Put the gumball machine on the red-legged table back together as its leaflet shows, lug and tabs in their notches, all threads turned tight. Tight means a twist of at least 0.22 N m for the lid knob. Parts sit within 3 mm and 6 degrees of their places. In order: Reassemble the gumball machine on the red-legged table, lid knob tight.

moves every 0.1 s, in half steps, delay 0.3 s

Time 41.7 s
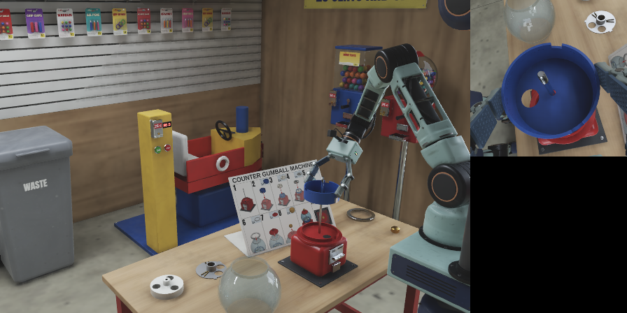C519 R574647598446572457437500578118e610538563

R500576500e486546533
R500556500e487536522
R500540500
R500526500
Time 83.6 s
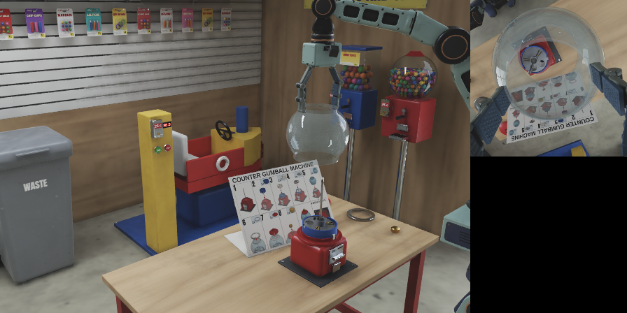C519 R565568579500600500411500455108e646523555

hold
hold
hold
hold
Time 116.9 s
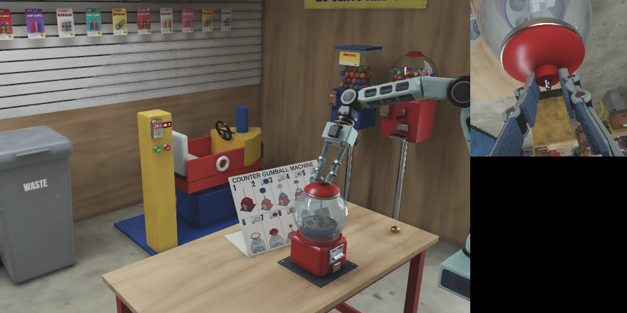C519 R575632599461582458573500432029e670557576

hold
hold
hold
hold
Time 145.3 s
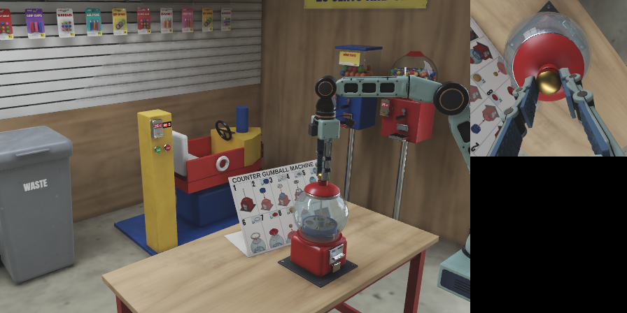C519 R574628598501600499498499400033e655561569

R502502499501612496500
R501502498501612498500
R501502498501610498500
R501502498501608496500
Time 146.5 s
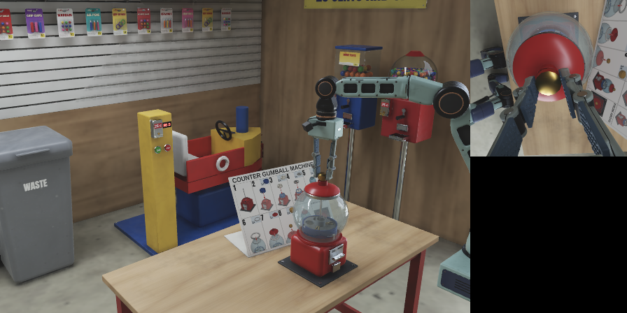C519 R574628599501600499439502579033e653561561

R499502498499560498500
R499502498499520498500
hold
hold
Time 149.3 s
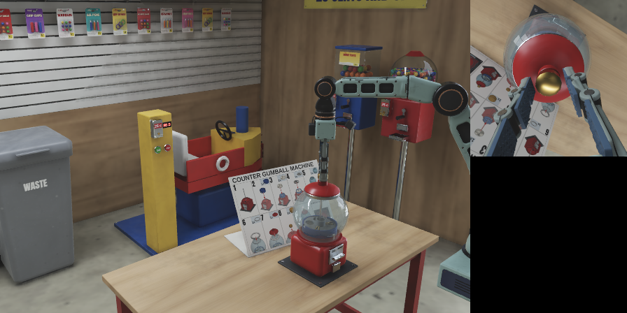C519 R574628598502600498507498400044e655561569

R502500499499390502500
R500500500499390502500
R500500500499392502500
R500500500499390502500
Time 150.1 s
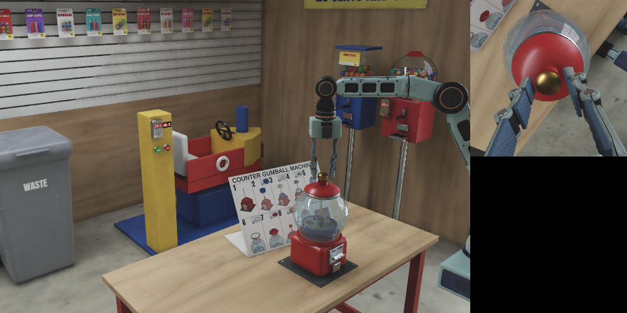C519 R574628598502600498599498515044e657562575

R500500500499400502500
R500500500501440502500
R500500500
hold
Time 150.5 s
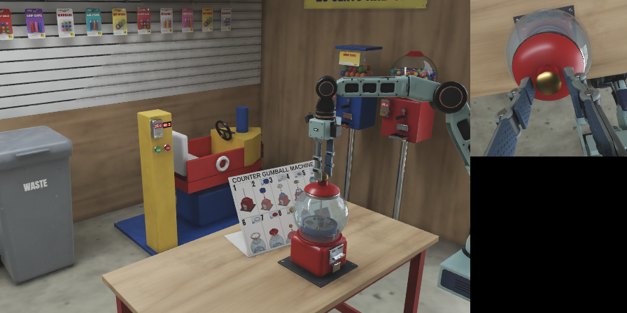C519 R574628598502600498559500581044e658563578

R500500500500500500480
R500500500
hold
hold
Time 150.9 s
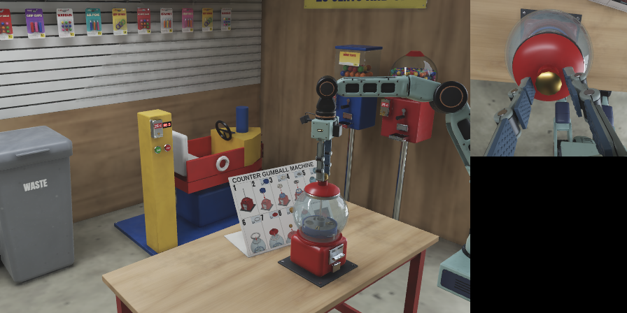C519 R574628598502600499551500586043e658563578

hold
hold
R500500500500512500500
R500500500499552498500
R500500500499590498500
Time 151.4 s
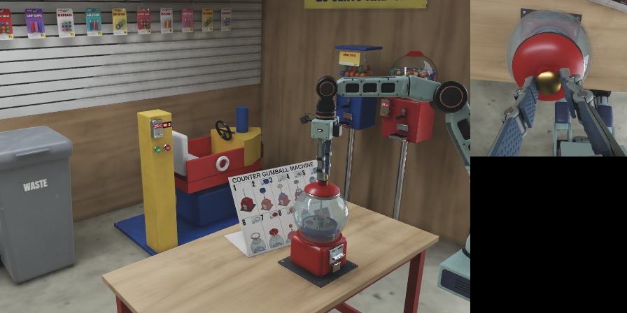C519 R574628598502600499551500586033e658563578

R500500500501606498500
R500500500501608498500
R500500500503612495500
R500500500503608495500
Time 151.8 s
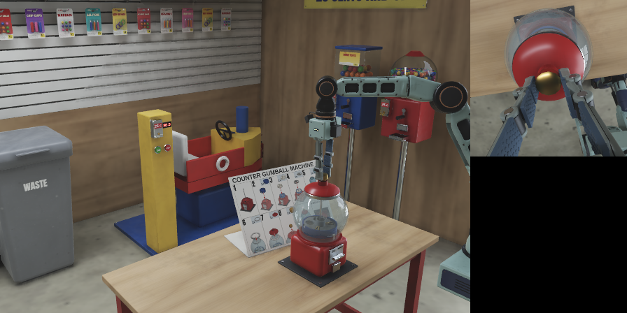C519 R574628598501600498584500555033e658562576

R500500500501608496500
R500500500501612496500
R500500500501610496500
R500500500501610496500
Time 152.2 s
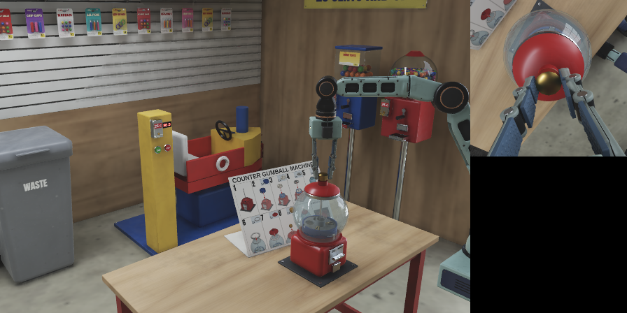C519 R574628598501600498597499476033e657561573

R502500499501608496500
R502502499501612496500
R502502499499610496500
R502502499499610496500
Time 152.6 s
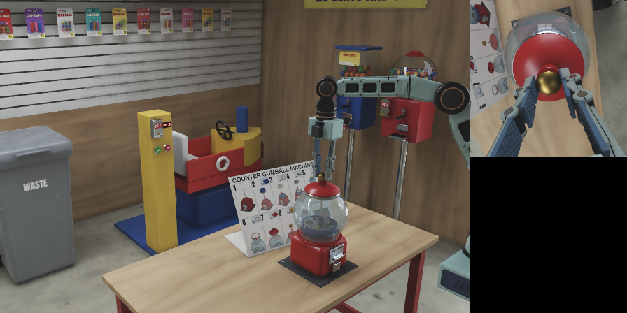C519 R574628598501600499548498412033e656561570

R502502499499610496500
R502502499501610496500
R502502499501610496500
R501502498501608498500
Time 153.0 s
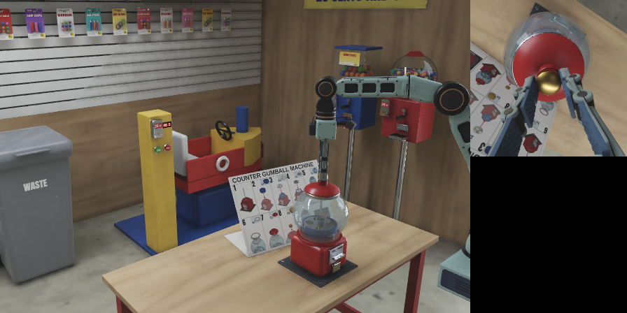C519 R574628598501600499478499402033e655561568

R501502498501610498500
R501502498501608496500
R501502498501610496500
R499502498501612496500
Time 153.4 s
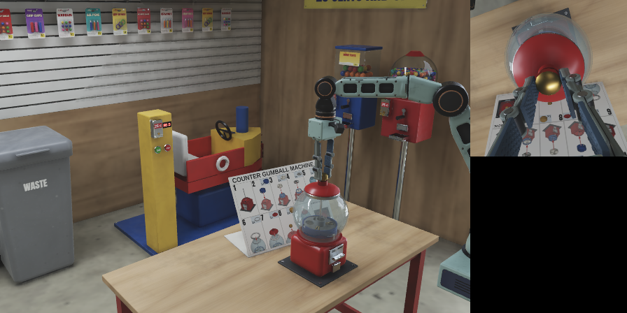C519 R574628599501600498413500450033e654561566

R499502498501612496500
R499502498501610496500e485504483
R499502498501612496500
R499502498501610496500
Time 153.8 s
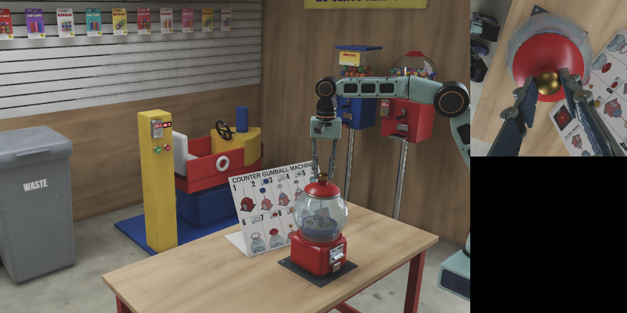C519 R574628599501600498404501529033e654561563

R499502498501608496500
R499502498499600496500
R499502498499558498500
R500502500499520498500
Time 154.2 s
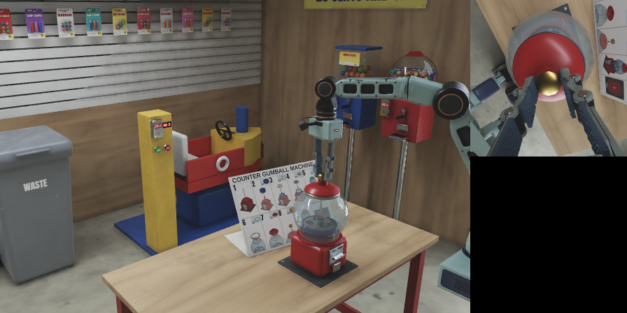C519 R574628598501600499456501590033e652561560

hold
hold
R499502498500498500511
hold
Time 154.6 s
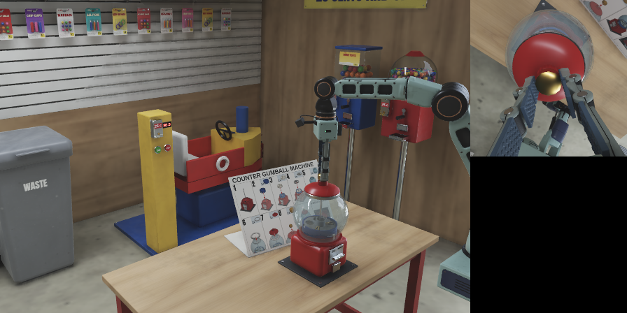C519 R574628598502600499502501600033e651562559

hold
R501498502
R501498502498490501500
R500500500498452501500
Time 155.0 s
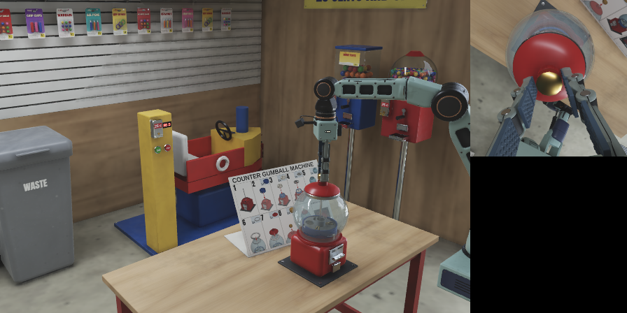C519 R574628598502600499502501600044e651562559

R500500500499412502500
R501500502499396502500
R501500502499394502500
R498500501499392502500
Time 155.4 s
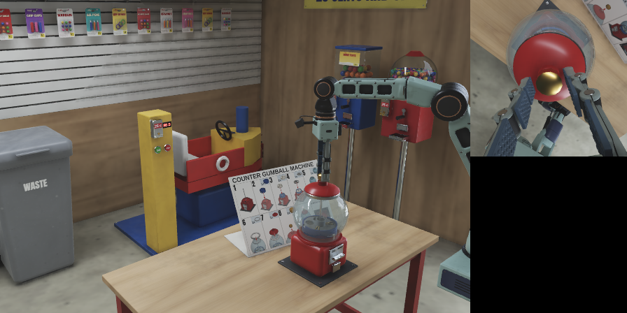C519 R574628598502600498477502597044e651561560

R500498500499394502500
R500498500499392502500
R500500500499394502500
R500502500499392502500
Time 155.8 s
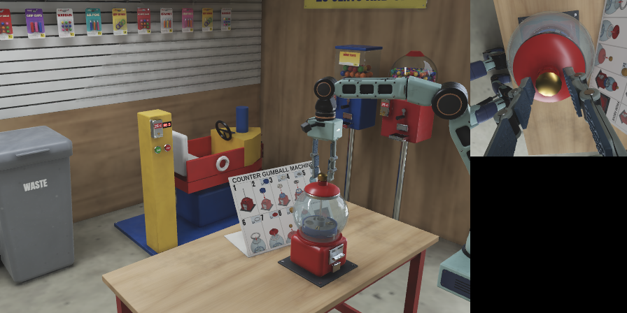C519 R574628598502600498414502551044e652561563

R500500500499392502500
R500500500499392502500
R500500500499394502500
R500500500498394501500
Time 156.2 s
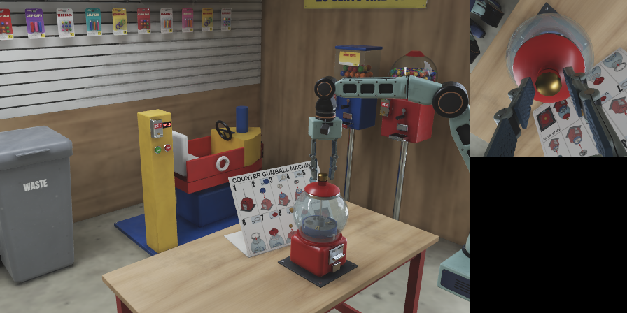C519 R574628598502600498404501473044e654561565

R500500500499394502500
R500500500499392502500
R502500499501394502500
R500500500499392502500
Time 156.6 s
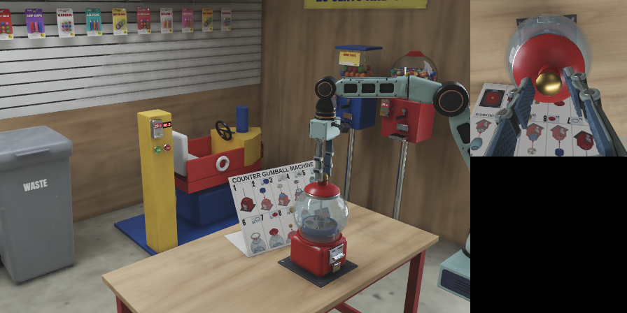C519 R574628598502600498452499412044e655561568

R500500500499392502500
R500500500499392502500
R500500500499392502500
R501500502499392502500
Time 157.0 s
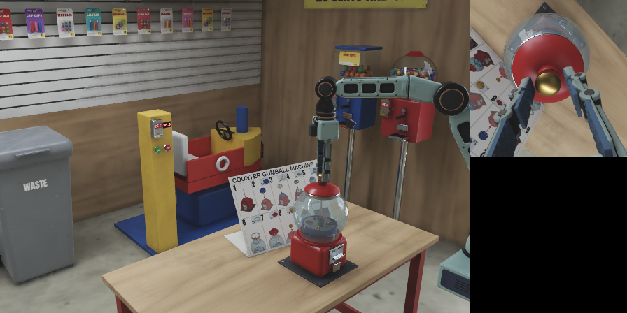C519 R574628598502600498520498402044e656561569

R500500500499394502500
R499500498501394502500
R500500500501394502500
R500500500499392502500
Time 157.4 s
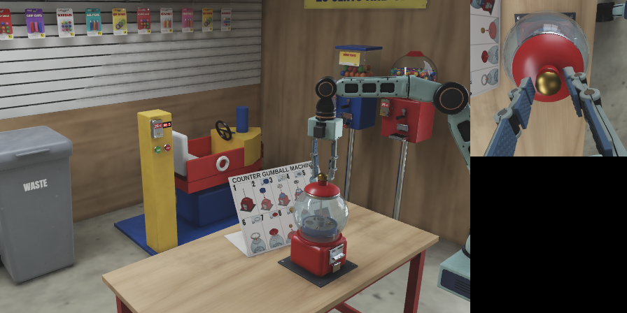C519 R574628598502600498590498456044e657562573

R500500500498402501500
R500500500500442500500
R500500500
hold
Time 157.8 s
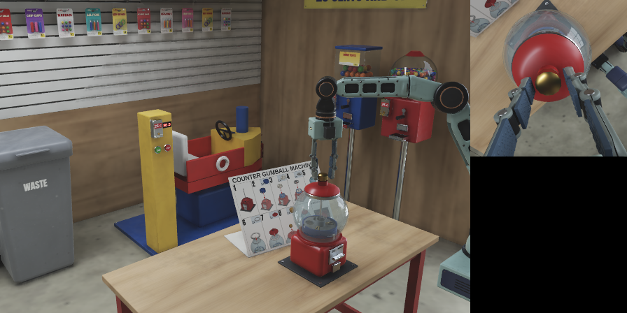C519 R574628598502600498594499533044e657562576

R500500500500500500480
hold
hold
hold
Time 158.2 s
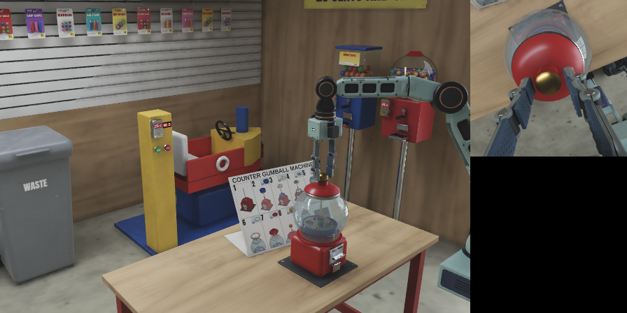C519 R574628598502600499587499548044e657562576

hold
hold
R500500500500510500500
R500500500500548500500
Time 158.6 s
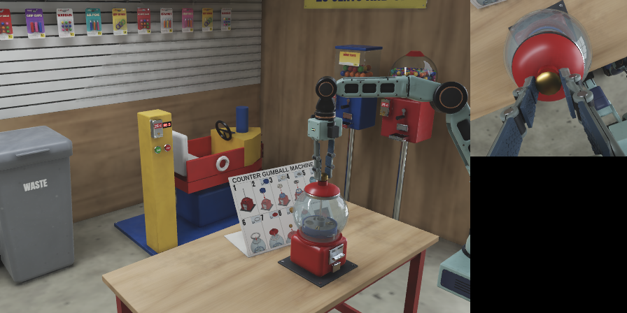C519 R574628598502600499587499549033e657562576

R500500500500584500500
R500500500501600498500
R500500500501600498500
R500500500501600496500
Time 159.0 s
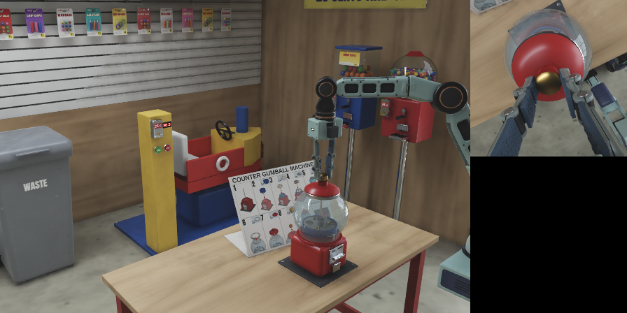C519 R574628598502600498596499527033e657562575

R500500500501602496500
R500500500501602496500
R502500499501602496500
R502500499501600496500
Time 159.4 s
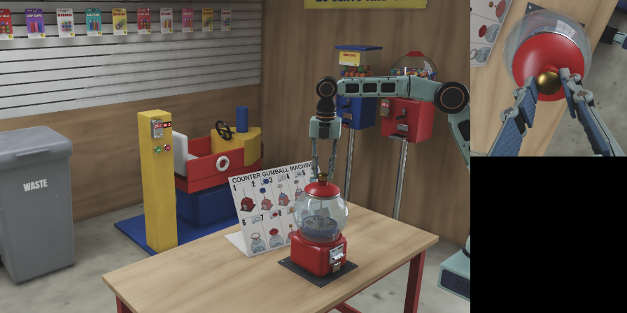C519 R574628598501600498589498454033e657561572

R502500499501598496500
R502500499499600496500
R502500499499600496500
R502500499499602496500
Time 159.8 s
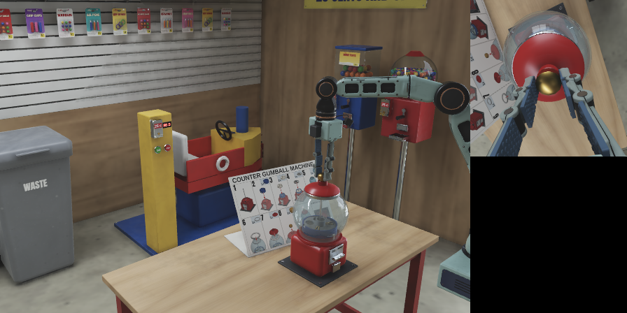C519 R574628598501600499533499405033e656561569

R502500499499602496500
R502500499501602498500
R501500498501602498500
R501502498501600498500
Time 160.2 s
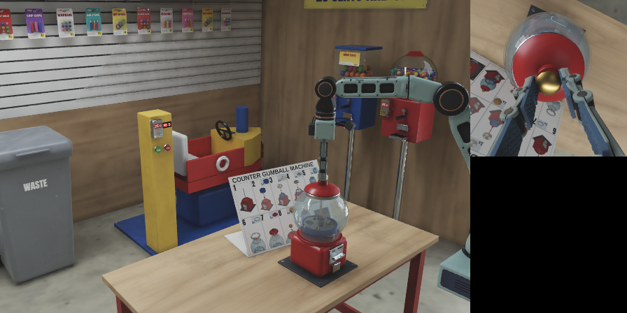C519 R574628599501600498459499409033e655561567

R501502498501600496500
R501502498501600496500
R501502498501592496500
R501502498501554496500
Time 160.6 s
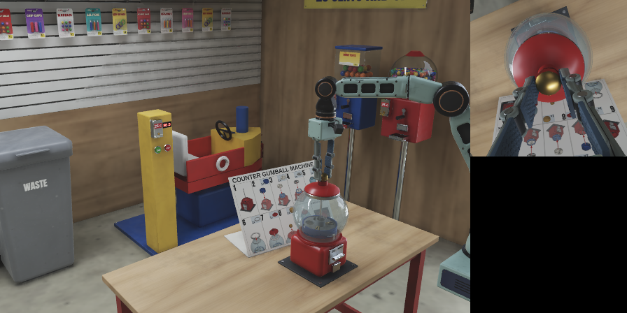C519 R574628599501600498408500461033e654561565

R499502498501520498500
R499502498499502498500
hold
R499502498499500498500
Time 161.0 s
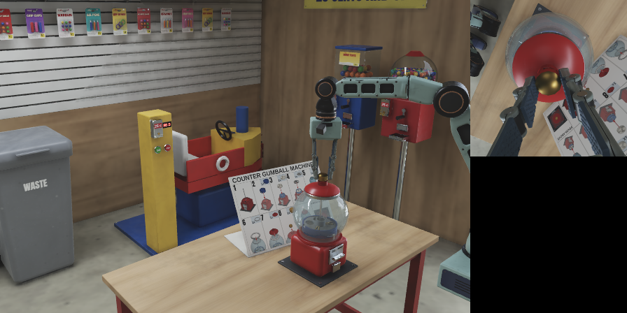C519 R574628599501600498401501513033e654561564

R499502498499506498500
R499502498499514498500
R499502498499518498500
R499502498499518498500
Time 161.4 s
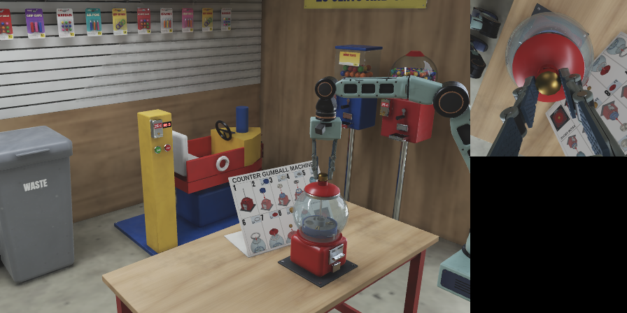C519 R574628599501600498401501515033e654561564

R499502498499516498500
R499502498499516498500
R499502498499516498500
R499502498499516498500
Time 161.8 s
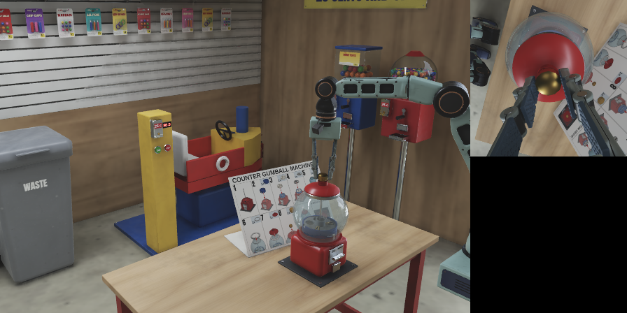C519 R574628599501600498404501527033e654561563

R499502498499518496500
R499502498499518496500
R499502498499518498500
R499502498499516498500
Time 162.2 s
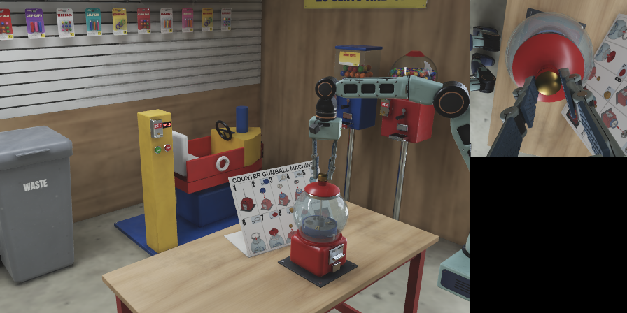C519 R574628599501600498408501540033e653561563

R499502498499516498500
R499502498499516498500
R499502498499514498500
R499502498499510498500
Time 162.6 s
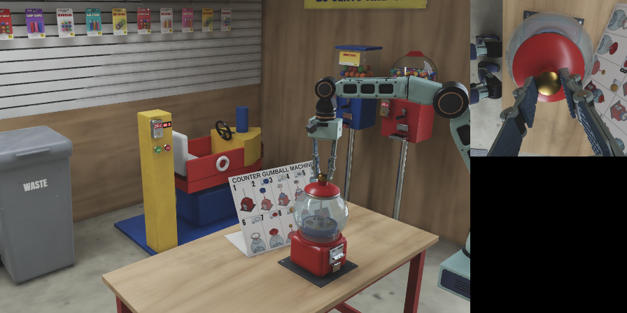C519 R574628599501600498413502549033e653561563

R499502498499506498500
R499502498499506498500
R499502498499506498500
R499502498499506498500
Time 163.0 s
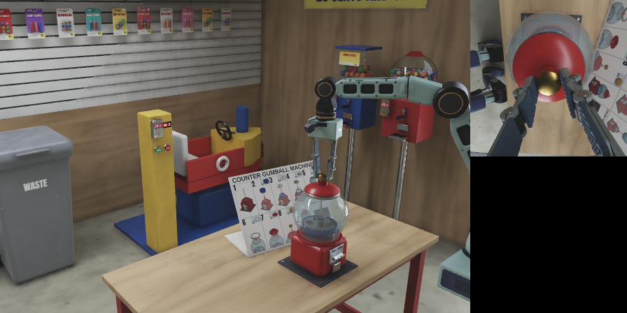C519 R574628599501600499418502557033e653561562

R499502498499506498500
R499502498499506498500
R499502498499506498500
R499502498499508498500
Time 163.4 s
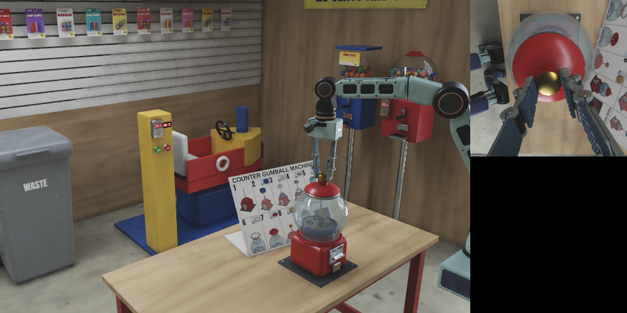C519 R574628599501600499420502560033e653561562

R499502498498508499500
R499502498498506499500
R499502498499506498500
R499502498499506498500
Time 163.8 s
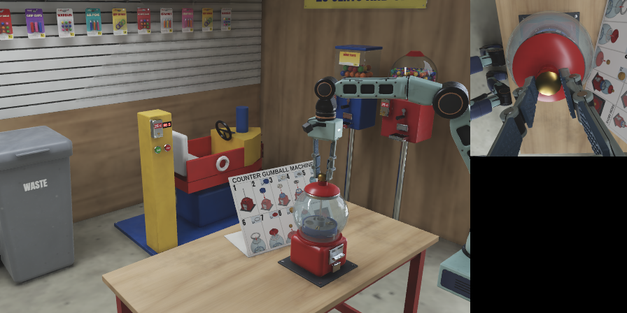C519 R574628599501600499423502564033e653561562

R499502498499506498500
R499502498499508498500
R499502498499508498500
R499502498500506500500
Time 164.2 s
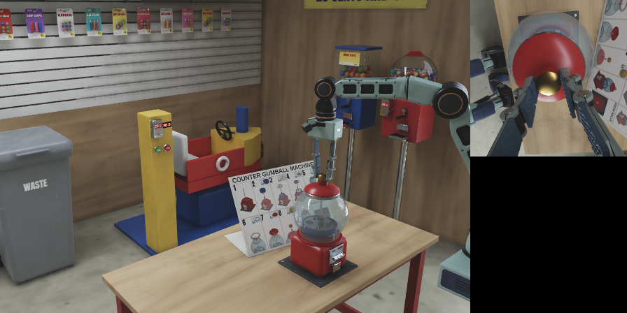C519 R574628599502600499425502566033e653561562

R499502498498506501500
R499502498498508499500
R499502498499508498500
R499502498499506498500
